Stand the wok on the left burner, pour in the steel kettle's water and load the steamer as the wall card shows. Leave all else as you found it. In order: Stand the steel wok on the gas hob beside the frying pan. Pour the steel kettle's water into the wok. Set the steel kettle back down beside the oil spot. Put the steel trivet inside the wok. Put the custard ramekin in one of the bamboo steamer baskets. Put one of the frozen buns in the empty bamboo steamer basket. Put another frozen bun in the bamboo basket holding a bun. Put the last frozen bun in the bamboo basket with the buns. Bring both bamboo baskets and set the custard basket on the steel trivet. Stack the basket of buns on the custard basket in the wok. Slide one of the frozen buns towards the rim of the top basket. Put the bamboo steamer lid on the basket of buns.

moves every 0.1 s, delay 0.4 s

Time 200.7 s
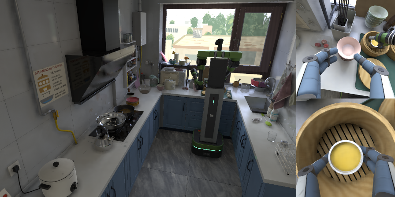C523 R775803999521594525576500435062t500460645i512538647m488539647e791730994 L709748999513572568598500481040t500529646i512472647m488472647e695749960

hold
hold
hold
R501497499
R501490499
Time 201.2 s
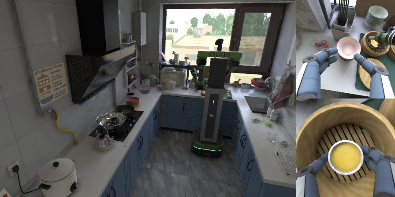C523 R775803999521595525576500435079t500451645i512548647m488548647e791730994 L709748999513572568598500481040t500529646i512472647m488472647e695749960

R501480499
R500465498
R502453497
R512448492500497500500
R525450485501494499500
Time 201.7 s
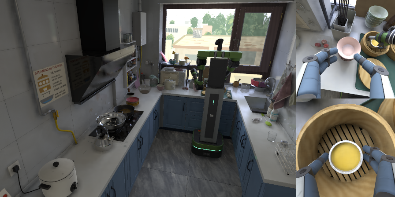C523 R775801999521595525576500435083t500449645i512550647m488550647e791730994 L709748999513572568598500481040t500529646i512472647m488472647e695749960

R541466476502491499500
R553483469503488499500
R560496465503487499500
R563501464503486499500
R563503464503486498500
